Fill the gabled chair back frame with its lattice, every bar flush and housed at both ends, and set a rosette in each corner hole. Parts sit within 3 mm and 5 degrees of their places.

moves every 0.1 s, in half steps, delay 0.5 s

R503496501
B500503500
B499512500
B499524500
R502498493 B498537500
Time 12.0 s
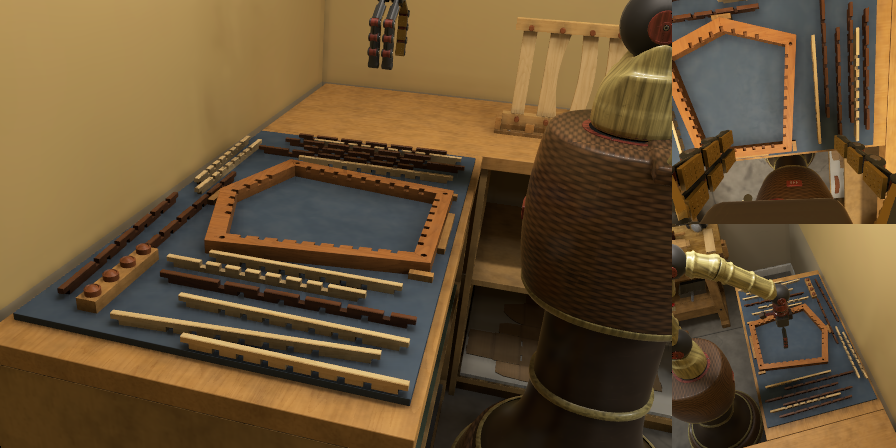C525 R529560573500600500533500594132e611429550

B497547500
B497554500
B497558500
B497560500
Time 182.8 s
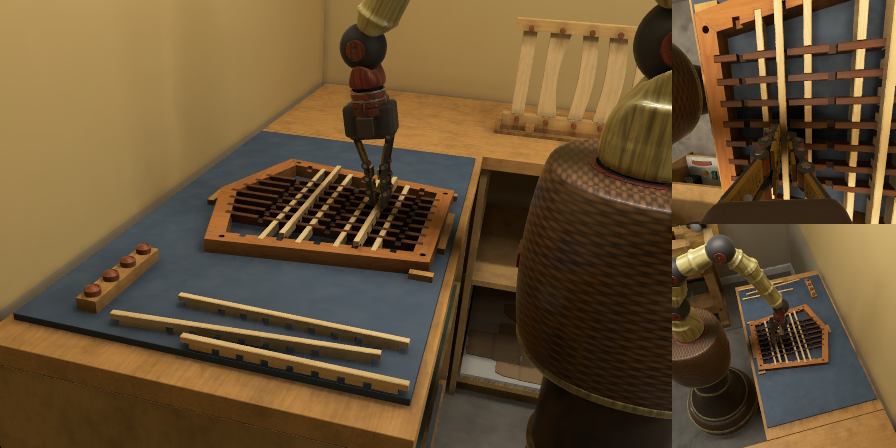C525 R526617539517598495405518527009e563458520

R499504492
R498502494
R497502497
R496502499501500502500
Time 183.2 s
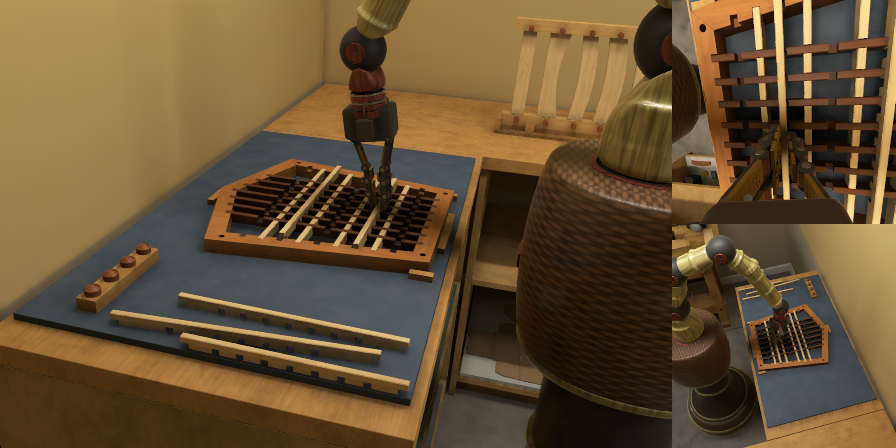C525 R526617539517598496405518527009e563458520

R496502501501500504500
R498502501502502508500
R501502502505502515500
R504502501507500523500
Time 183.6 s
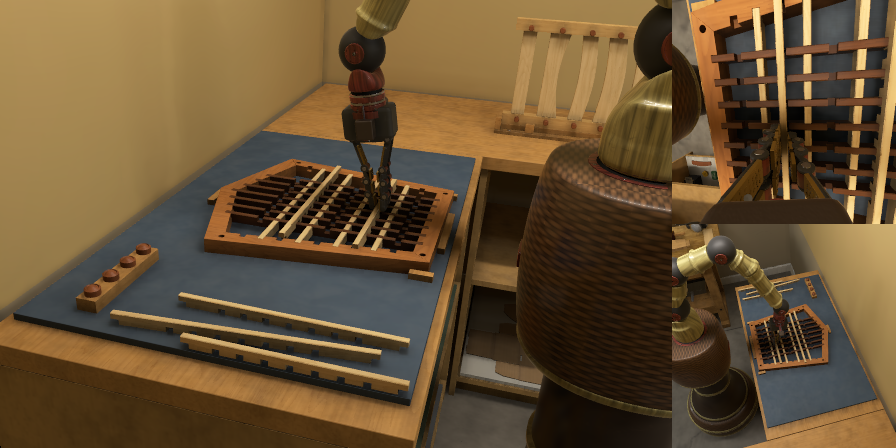C525 R526617538517598495405518527009e562459519

R506496498508500527500
R506498498505500517500
hold
hold
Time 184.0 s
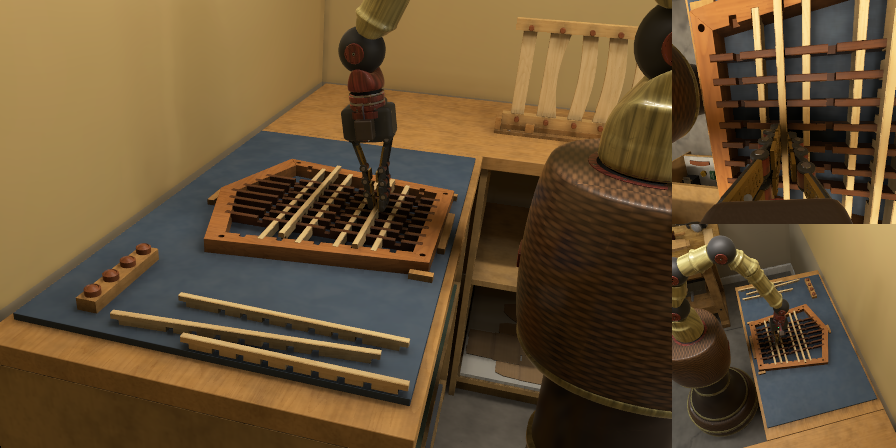C525 R525618539515599496405515527009e564458519

R500498500500500500500
hold
hold
hold
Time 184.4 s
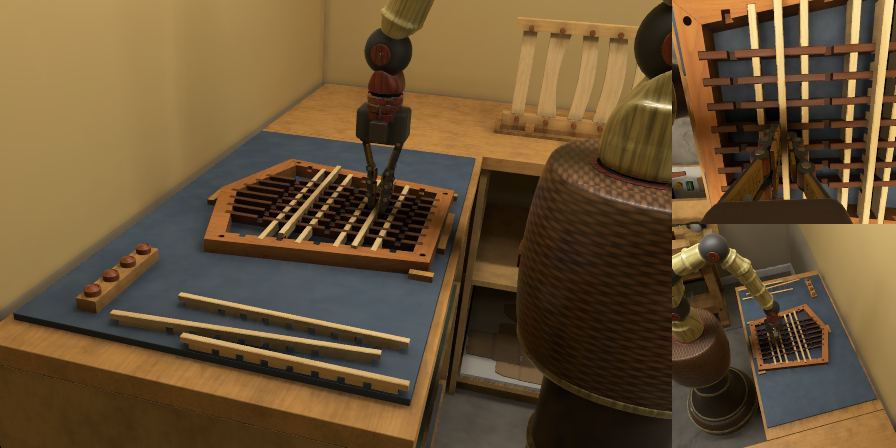C525 R526618538500600501404500528009e568455518

hold
hold
hold
hold
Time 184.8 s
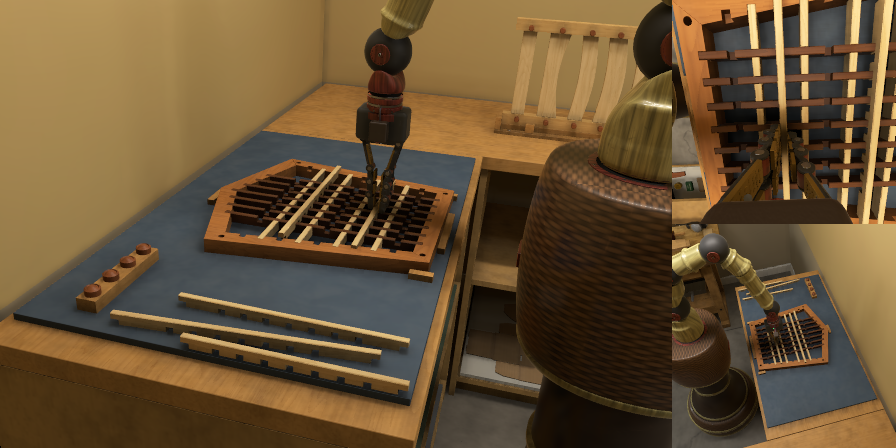C525 R526618538501600500404501527009e569455518

R502496499500500500510
R502498499500500500509
hold
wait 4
R504492501
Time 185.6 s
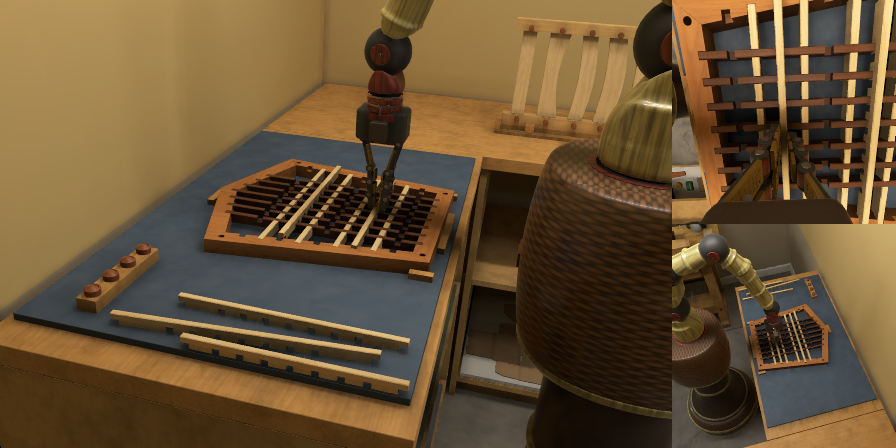C525 R526618538501600500404501527012e569455518

R506484500
R512482498
R523492495
R523504495
R512512498
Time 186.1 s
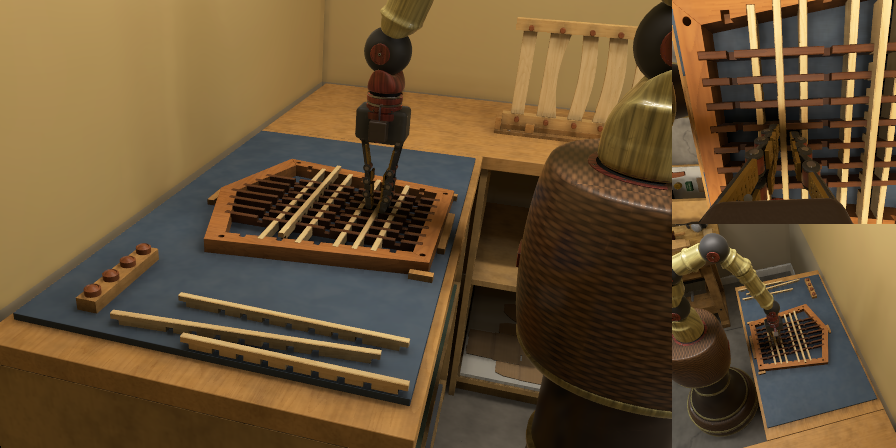C525 R526618538501600500404501527018e569455518

R504512499
R500506500
R500494500
R498480501
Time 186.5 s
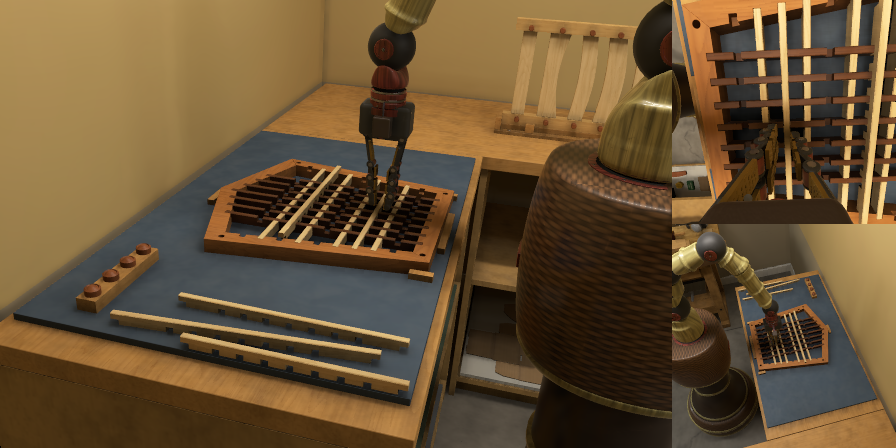C525 R529616538501600500404501527018e571453517

R482464504
R458452505
R425460509
R397478512
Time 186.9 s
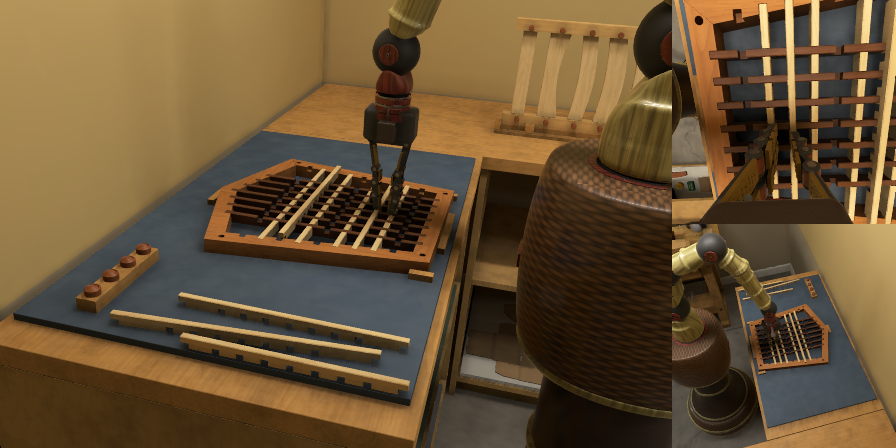C525 R529617538501600500404501527018e570454517

R383494516
R383498516
R405496511499498503500
R437494507
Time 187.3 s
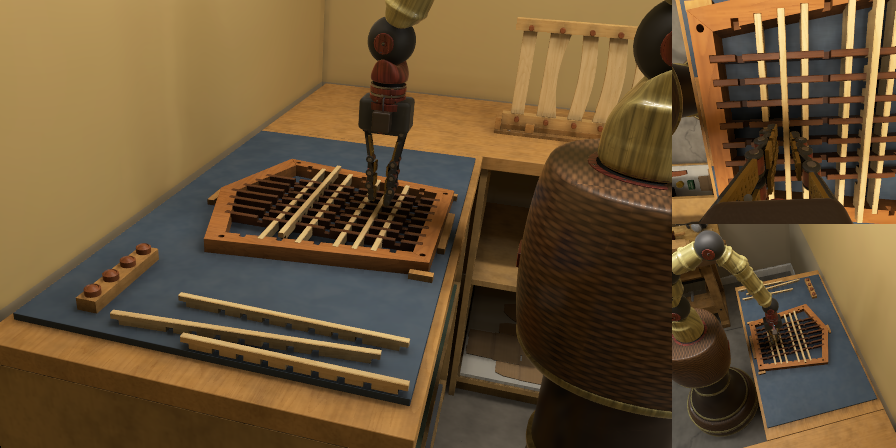C525 R524611538501600501404501527018e571451516

R468494504
hold
hold
hold
